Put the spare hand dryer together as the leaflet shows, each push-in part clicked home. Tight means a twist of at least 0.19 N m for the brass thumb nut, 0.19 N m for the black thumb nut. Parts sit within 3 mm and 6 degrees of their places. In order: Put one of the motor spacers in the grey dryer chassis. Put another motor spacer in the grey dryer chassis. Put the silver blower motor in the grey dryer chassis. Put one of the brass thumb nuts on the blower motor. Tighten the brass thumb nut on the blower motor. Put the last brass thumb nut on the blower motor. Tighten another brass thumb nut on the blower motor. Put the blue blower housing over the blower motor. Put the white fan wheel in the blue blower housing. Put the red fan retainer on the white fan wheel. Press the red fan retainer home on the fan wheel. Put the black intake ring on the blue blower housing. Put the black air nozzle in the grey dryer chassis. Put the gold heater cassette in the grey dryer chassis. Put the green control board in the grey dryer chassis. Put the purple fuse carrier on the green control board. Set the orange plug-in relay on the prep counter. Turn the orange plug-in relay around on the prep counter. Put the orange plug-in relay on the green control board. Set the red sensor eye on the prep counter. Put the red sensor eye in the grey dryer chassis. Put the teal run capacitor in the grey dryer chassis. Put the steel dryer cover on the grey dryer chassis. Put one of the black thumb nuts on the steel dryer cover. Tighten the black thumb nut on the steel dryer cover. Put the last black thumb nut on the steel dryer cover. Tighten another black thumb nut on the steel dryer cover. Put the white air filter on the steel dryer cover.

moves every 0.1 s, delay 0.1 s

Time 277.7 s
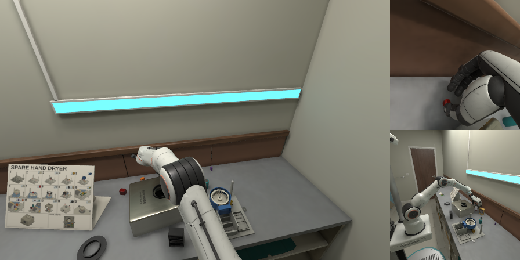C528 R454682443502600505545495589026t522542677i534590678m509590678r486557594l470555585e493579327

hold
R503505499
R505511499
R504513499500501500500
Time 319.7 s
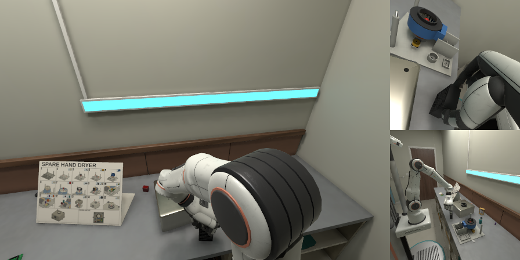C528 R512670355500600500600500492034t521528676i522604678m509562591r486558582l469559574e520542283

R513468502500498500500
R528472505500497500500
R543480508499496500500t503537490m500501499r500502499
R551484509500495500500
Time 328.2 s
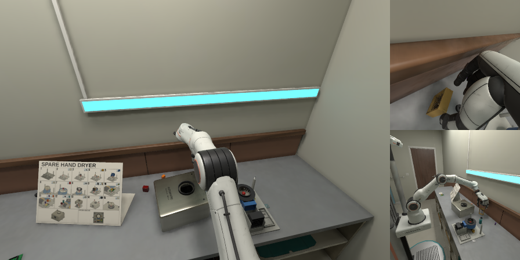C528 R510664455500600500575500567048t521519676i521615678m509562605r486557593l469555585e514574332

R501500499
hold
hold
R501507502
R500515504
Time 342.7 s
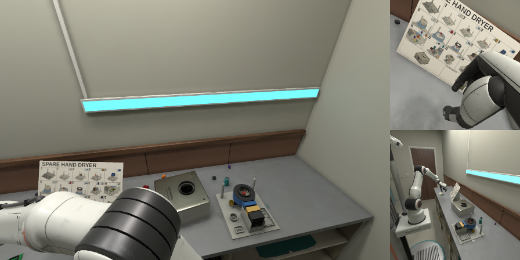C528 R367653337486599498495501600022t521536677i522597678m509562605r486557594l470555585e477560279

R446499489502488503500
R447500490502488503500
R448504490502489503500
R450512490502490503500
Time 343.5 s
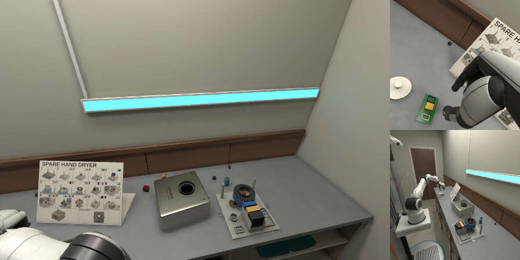C528 R325665329484599498465496594022t521536677i522597678m509562605r486557594l470555585e453591281

R494536499
R499525499
R501513499
hold
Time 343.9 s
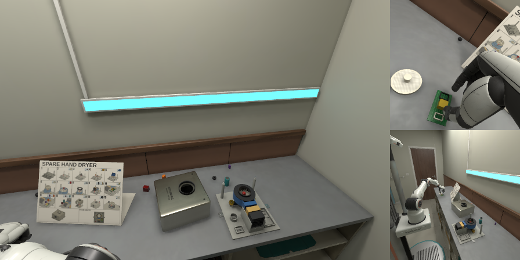C528 R323678329482598499464495593022t521536677i522597678m509562605r486557594l470555585e451596281

hold
hold
hold
R498504498
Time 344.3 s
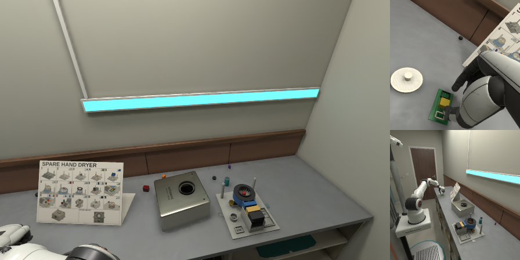C528 R322680329482598499464494593022t521536677i522597678m509562605r486557594l470555585e450596281

R496510496
R497513496
R500511499
R501508500
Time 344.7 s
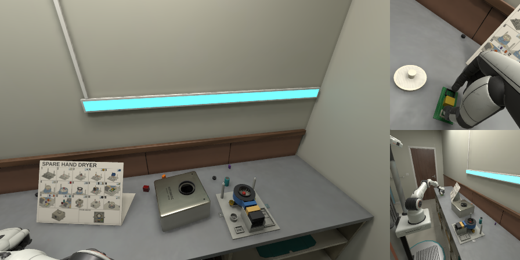C528 R321684328482598499464495593022t521536677i522597678m509562605r486557594l470555585e449600281

R502506500
R501503499
hold
hold
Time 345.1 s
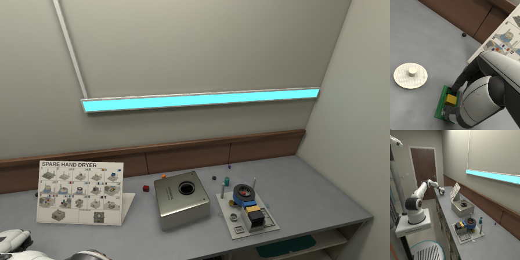C528 R320686328482598499464495593022t521536677i522597678m509562605r486557594l470555585e448601281

R502500500
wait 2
Rt500503500i499497500
Rt500506500i500495500
Ri500495500
R501499500t500505500i500494500
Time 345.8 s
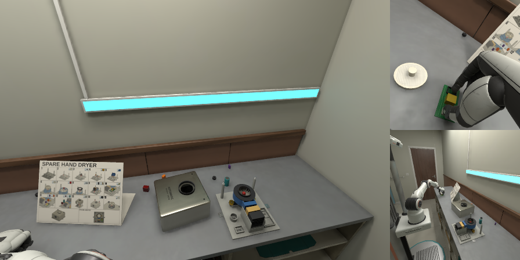C528 R321686328482598498464495593017t522539677i522594678m509562605r486557594l470555585e448601281

Rt500505500i500494500
Ri500494500
Rt500505500i501494500
Rt499505500i500499500
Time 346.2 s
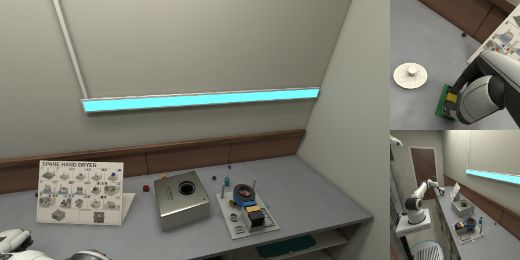C528 R321686328482598499464495593008t522544677i522587679m509562605r486557594l470555585e448601281

Rt499501499i500498499
Rt500508497i501490497m500500498r500500498l500500498
Rt502516495i503481494m500499495r500500496l501500496
Rt503523493i504477492r500500496l501501496
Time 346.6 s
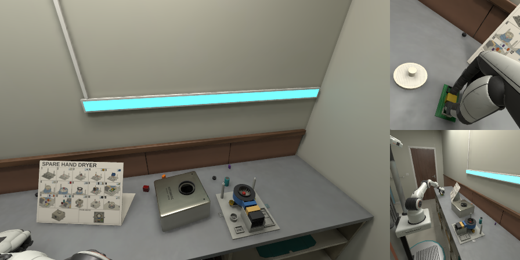C528 R321686328482598499464495593006t521545676i522584678m509562604r486557593l470555583e448601281

Rt502517495i502486495m500500495r500500496l501501496
Rt502512497i501493498m500500495r500500496l501501496
Ri501494498r500500496
Rm500500496r500501496l500501497
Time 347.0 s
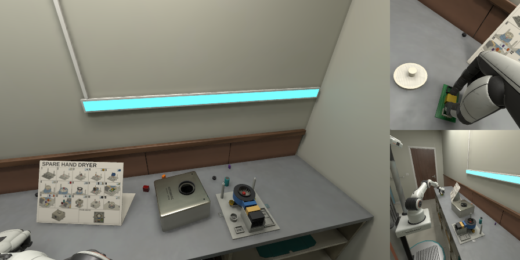C528 R321686328482598499464495593006t521545677i523583678m509562597r486557586l470557578e448601281

Rm500500496r499501496l500501497
Ri501492498m500500496r499501496l500501497
Rm500500496r499501497l500501497
hold
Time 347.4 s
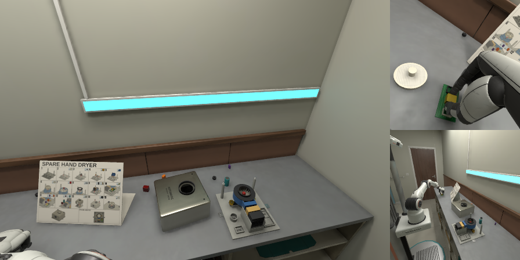C528 R321686328482598498464495593006t521545677i523584678m509562593r486558582l470558574e448601281

Rt503511497m500502498r500502498l500501499
hold
hold
R501492499m500501499r500502499
R501484499
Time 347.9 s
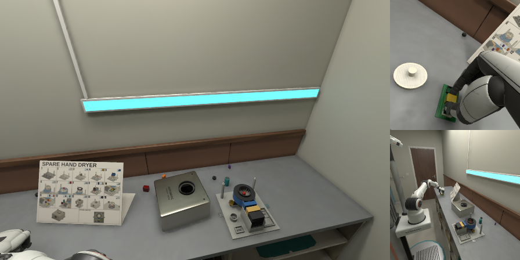C528 R321686328482598498464495593007t521545677i523584678m509564590r486560580l469559573e448601281

R501472500t503513496i501491497
R502462500t503512497i501492498
R502451500t503513496i501491497
R502447499t503512497i501492498
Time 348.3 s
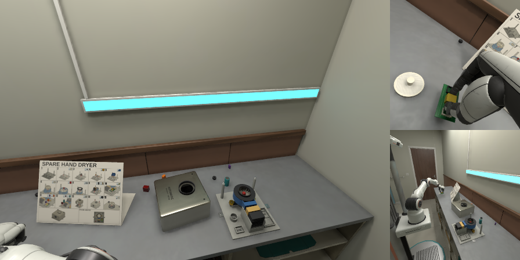C528 R321673328481598499464494593008t522545677i523584678m509564589r486561580l469559573e450597280

R501444500t503514496i501490497
R502446500t503516495i502488496
R507446501t503518495i502486495
R513448501t501518495i502483494
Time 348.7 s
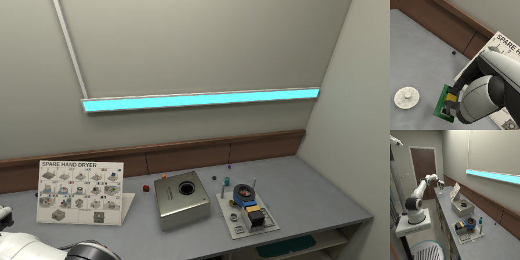C528 R322647328481598499464494593005t523548676i523583678m509564589r486561579l469559573e452591280

R523454503t501519494i503481493
R532464505500501500500t501520493i503480492
R539475507
R542485507500501499500
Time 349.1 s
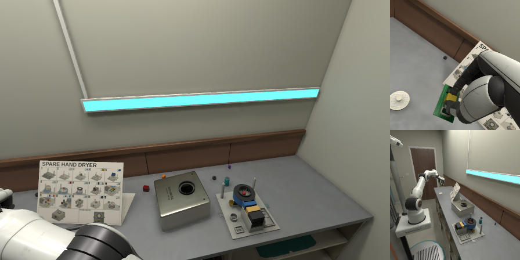C528 R332631330481598499465494593004t523548676i522583678m510564589r486561579l469559573e460578280

R547493508499502499500
R550498509
R553502509500502499500
R554504509
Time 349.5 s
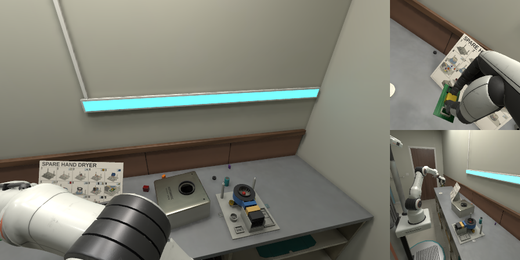C528 R352629334480598499466494594004t523548676i522583678m510564589r486561579l469559573e478559279

R553504509500501499500
R553504510500502499500
R554505509
R554504509500502498500
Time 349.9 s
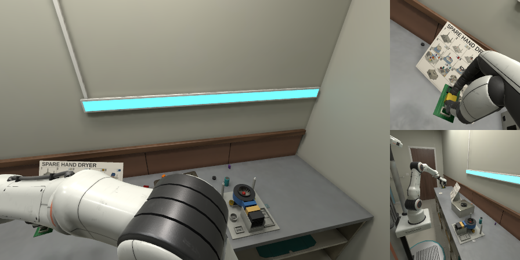C528 R375631338480598500469494595004t523548676i522583678m510564589r486561579l469559573e496547276

R553504510
R552504510499502499500
R553504510499502499500
R553504510500502499500
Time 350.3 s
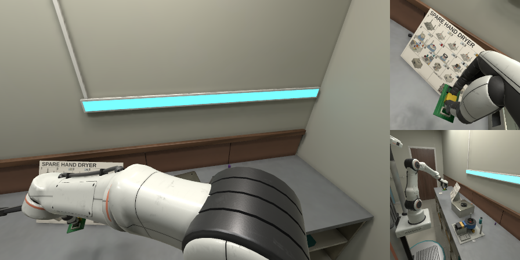C528 R398634342480598500471495596004t523548676i522583678m510564589r486561579l469559573e513542273

R553504510500502499500
R553504509500502499500
R553504509500502498500
R553504510500502498500t500520494
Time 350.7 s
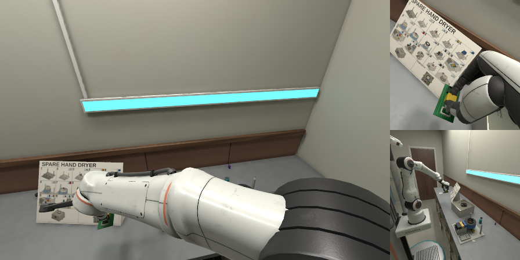C528 R421636347480598500474495596004t523548676i522583678m510564589r486561579l469559573e528539266

R553504510500502499500
R553504510500502499500
R543503508500502499500
R522501504
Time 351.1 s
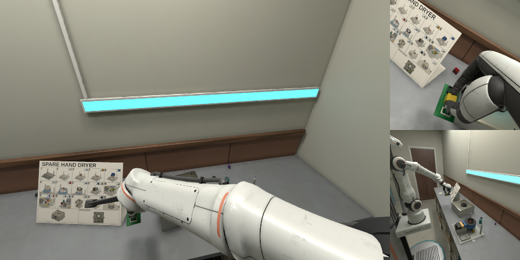C528 R444638351481598501476495597004t522548676i522583677m510564589r486561579l469559573e540540257

hold
Rt500518494i503482494
Rt499511497i502488497l500501499
Rt499508498i501492498
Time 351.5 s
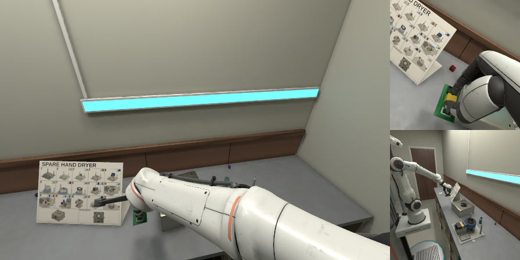C528 R447638352481598501477495597004t522548676i522583678m510564589r486561579l469559573e542541254

hold
R501499501
Rl501499500
R501499501
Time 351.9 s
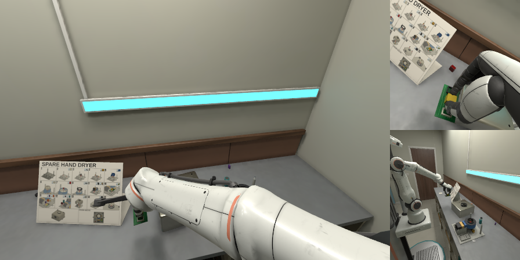C528 R447638352482598501477495597005t521547676i522584678m510564589r486561579l468560572e542541254

hold
hold
R523501504
R546503509500501500500
R555504510500502501500t501511497i502489496
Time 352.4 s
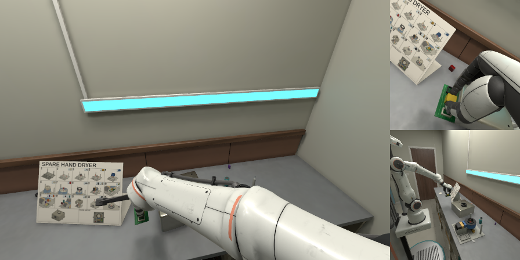C528 R451639353482598501477495597005t521547676i522584678m510564589r486562579l469559572e543541253

R554504510500502500500t501513496i502486495
R553505510500502499500t502515495i503485495
R552505509500502499500t502518494i503483494
R550504509500502499500t502520493i503481493
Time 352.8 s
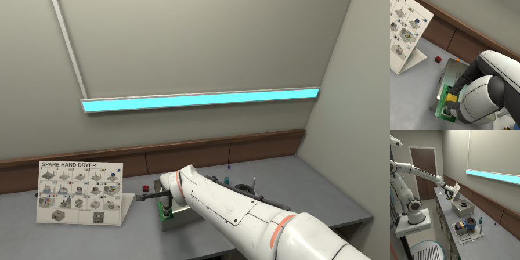C528 R473641357481598501479495598005t521548676i523583678m510564589r486562579l469559572e544544241

R549504510500502499500i503479492
R549505509500502499500
R549505509500502499500
R551504510500502498500
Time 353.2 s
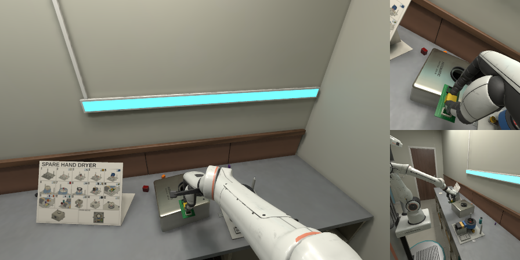C528 R497643361480598502482495598004t522548676i522583678m510564589r486562579l469559572e534545234

R553505510500502498500
R554506510500502499500
R554506510500502499500
R553506510
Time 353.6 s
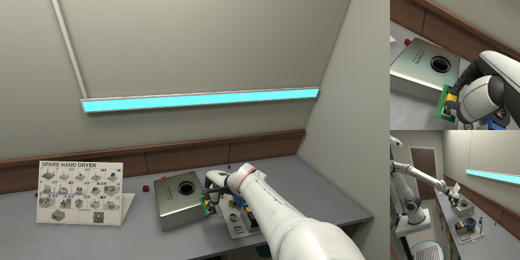C528 R517644365481598503484494599004t522548676i522583678m510564589r486562579l469559572e527543238

R554506510499502499500
R553505510499502499500
R552505510500502499500
R553505510500502499500
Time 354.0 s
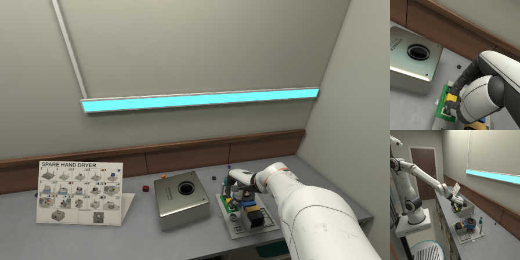C528 R540647370481598503486494599004t522548676i522583678m510564589r486562579l469559572e525540252

R552505510499502499500
R551505509499502499500
R552506509500502499500
R552508510500502499500
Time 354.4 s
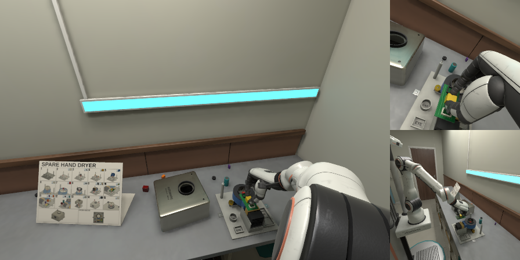C528 R564649374481598503489495599004t522548676i522583678m510564589r486562579l469559572e532539266

R549513509500502499500
R538527507
R524540504
R511547502500501498500
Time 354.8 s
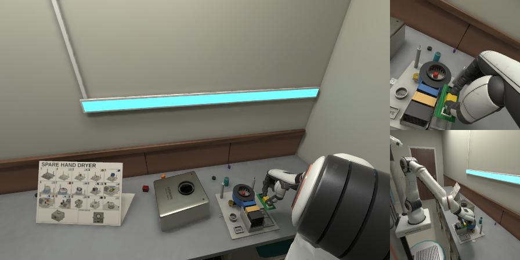C528 R584656378480598503491495599004t522548676i522583678m510564589r486562579l469559572e545542279

R502546500
R497536499
R497525499
R498512499
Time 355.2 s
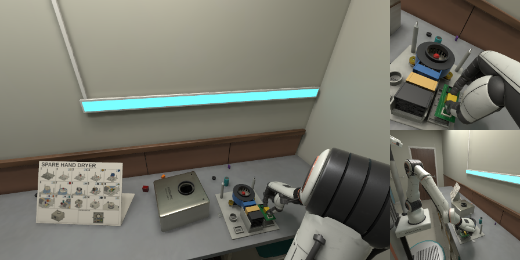C528 R588675378481598503491495600004t522548676i522583678m510564589r486562579l469559572e554546288

hold
Rt502517495i503483494
Rt502510497i502489497
Rt501508498i501492498
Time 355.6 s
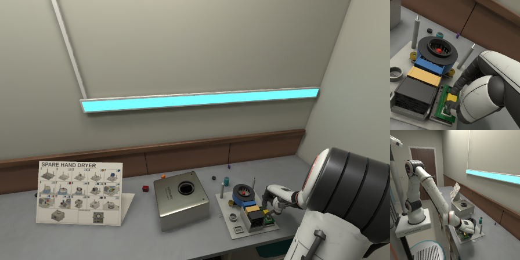C528 R587679378482598503492495600005t522548676i523583678m510564589r486562579l469559572e555547290

hold
R498499500i501491497
R498499499
hold
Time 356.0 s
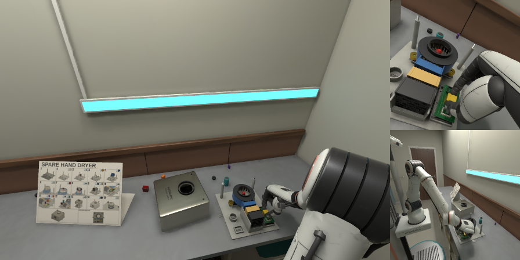C528 R587678378482598503492495600005t522547676i522584678m510564589r486562579l469559572e555547290

R499500499
hold
hold
R499503499499498499500
R498506499499496499500
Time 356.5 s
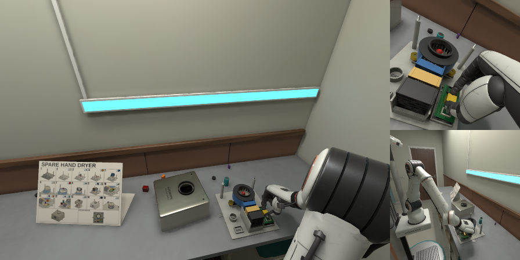C528 R587679378482598503492495600005t522547676i522584678m510564589r486562579l469559572e555547290

R499507500499497499500
R500506500
R500506499
R499506499
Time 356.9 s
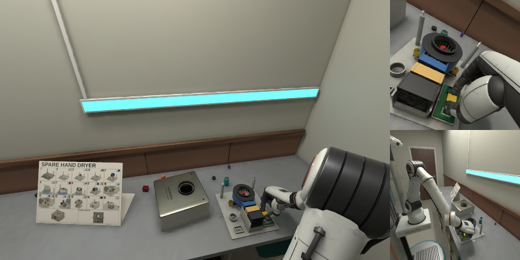C528 R587682378484599501488497599005t522547676i522584678m510564589r486562579l469559572e556548292

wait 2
Rt501511497i502489497
Rt501513496i502487496
R499501499t502519494i503481493m500499501l501500501
R499505499t503532488i505469487m500499502r499499501
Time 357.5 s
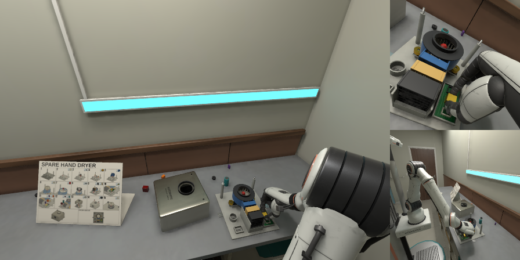C528 R587683378483599501488497599005t522547676i522583678m510564589r486562579l469559572e557548292

R499510499t505545480i509457478
R498514499t504545479i503457477m499500500
R496517498i498459477r500501499
R499517499i506457477m500501499
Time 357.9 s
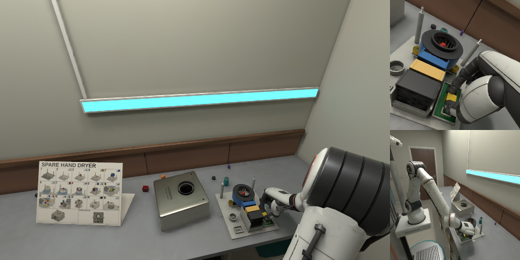C528 R587684379483599502488496599003t521548676i526582677m509563591r485561580l469559573e558549294

Rt507544480
hold
hold
R501511499t506539484i506463482m500500499l500500499
R501505499t505533488i505468486
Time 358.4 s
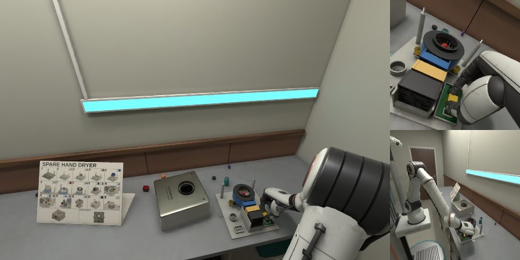C528 R587684379483598502488496599003t520548675i524581677m509564590r486561580l469559573e558549294

R501499499t505529490i504472488
R501496499t505527491i504474489
R501495499t505525492i504475490
Rt504524492i503476490
